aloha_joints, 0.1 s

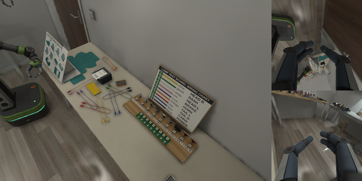R joints 5 5 51 102 58 22, 386 -462 94, -40 -87 -30, -90 30 33, 18, tips 0 -18 146, 12 17 147, -12 17 146. L joints 73 3 109 62 -94 136, 341 532 320, 35 -33 -88, 94 15 32, 18, tips 0 18 146, 12 -17 146, -12 -17 146. Torso joints 816. Base. Camera 712 -1694 1023, 31 57 -76, 89 -46 1
[1.272, 0.048, 1.896, 1.077, -1.638, 2.376, 0.14, 0.000, 0.018, 0.146, 0.012, -0.017, 0.146, -0.012, -0.017, 0.146, 0.087, 0.087, 0.888, 1.779, 1.007, 0.379, 0.14, 0.000, -0.018, 0.146, 0.012, 0.017, 0.147, -0.012, 0.017, 0.146, 0.816, 0.000, 0.000, 0.000]

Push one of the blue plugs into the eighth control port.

[1.267, 0.038, 1.915, 1.074, -1.637, 2.383, 0.15, 0.000, 0.019, 0.146, 0.012, -0.017, 0.146, -0.012, -0.017, 0.146, 0.098, 0.091, 0.878, 1.776, 0.995, 0.382, 0.15, 0.000, -0.018, 0.146, 0.012, 0.017, 0.147, -0.012, 0.018, 0.147, 0.816, 0.002, -0.020, 0.007]
